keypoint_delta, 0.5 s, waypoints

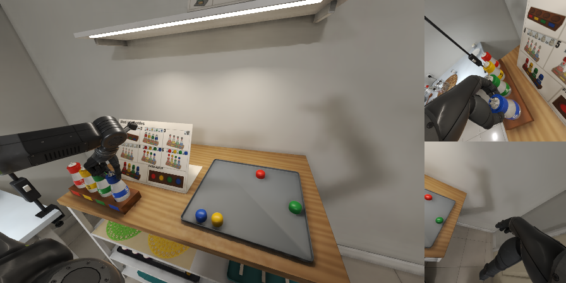R 375 104 114, 0 100 0, 64 0 77, 96, tips 15 -12 123, 21 106 124, 4 106 125, -13 107 122, -28 104 102. L -401 363 440, 0 100 1, 96 0 -28, 37, tips 14 -20 124, 24 -71 125, 6 -72 125, -10 -43 56, -22 -42 51. Base. Camera 512, -3 49 87, 100 7 0

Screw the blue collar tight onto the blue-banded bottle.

R501500499t500500500 L500510500484499492521500504t504467490i498517495m500516495r500500500l500500500 B500500500
